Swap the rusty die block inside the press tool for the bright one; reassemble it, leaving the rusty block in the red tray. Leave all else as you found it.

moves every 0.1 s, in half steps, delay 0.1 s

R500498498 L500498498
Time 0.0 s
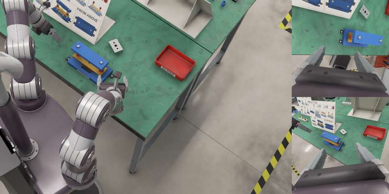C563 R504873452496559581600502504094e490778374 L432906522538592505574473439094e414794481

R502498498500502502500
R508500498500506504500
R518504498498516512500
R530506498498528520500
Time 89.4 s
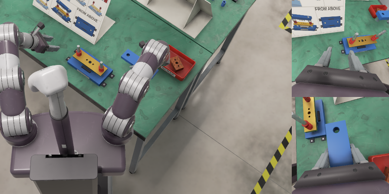C563 R533927504455584532558500581060e541818453 L434915518559569541557500418054e405816457

R494420498
R484434500
R472448500
R456462502
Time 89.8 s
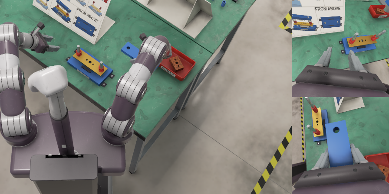C563 R532912505455584532558500581060e538808448 L434915518559569541557500418054e405816457

R444472504
R432480504
R424484504
R418488502
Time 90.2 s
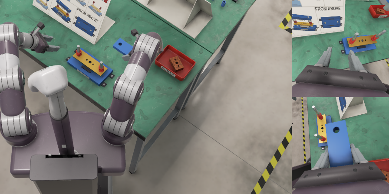C563 R520909506455584532558500581060e531804448 L434915518559569541557500418054e405816457

R416486504
R414486504
R414486504
R416486504
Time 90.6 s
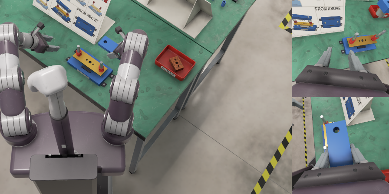C563 R500909508456584532559500581060e518803449 L434915518559569541557500418054e405816457

R418484504502500502500
R422484504
R430486502
R442488502500500500500
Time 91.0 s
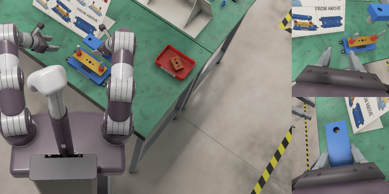C563 R483909510455583532559500581060e509804450 L433915518559569541557500418054e405816457

R454488500
R468494500
R480500498
R490504496
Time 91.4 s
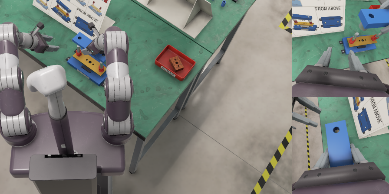C563 R473910511455584532559500581060e504805451 L433915518559569541557500418054e405816457

R498498498
R504494496
hold
hold
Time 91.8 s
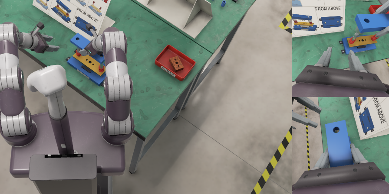C563 R472912512455583532559500581060e504807451 L433915518559569541557500418054e405816457

hold
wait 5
R502488492
hold
hold
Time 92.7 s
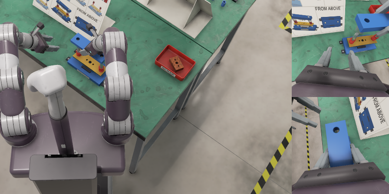C563 R473912512455583532559500581060e504807451 L433915518559569541557500418054e405816457

hold
R502494496
R502500496
R502504494
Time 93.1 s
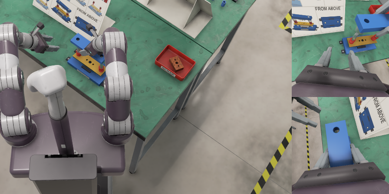C563 R472913511455583532559500581060e504807451 L433915518559569541557500418054e405816457

R502506494
R504510494
R504510494
R502510494
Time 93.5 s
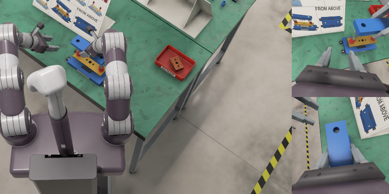C563 R472917512455583532559500581060e504811453 L433915518559569541557500418054e405816457

R502514494
R502522494
R502526494
R504524496
